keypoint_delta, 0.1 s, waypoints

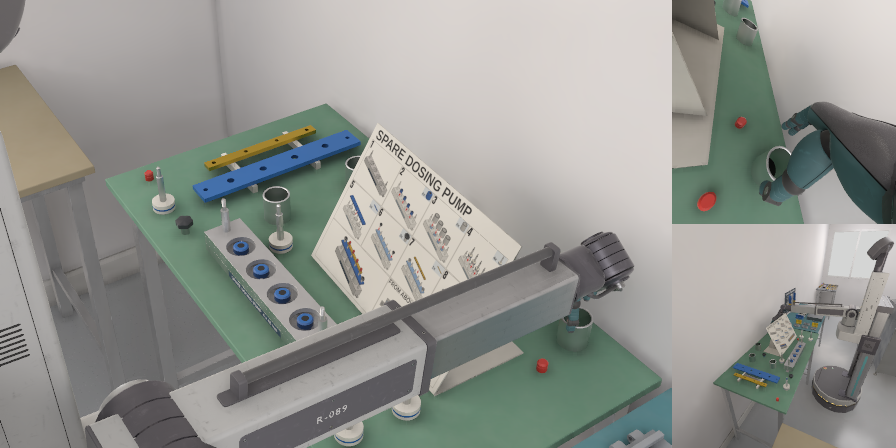R 392 1139 1190, 0 100 0, 9 0 100, 82, tips 15 -1 122, 24 96 122, 6 96 123, -9 31 78, -18 32 70. Base. Camera 1220, -1 63 78, 100 1 0

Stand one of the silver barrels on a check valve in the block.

R513492495491501508513499496t500500500i500500500r500500500l500501500 B500500500
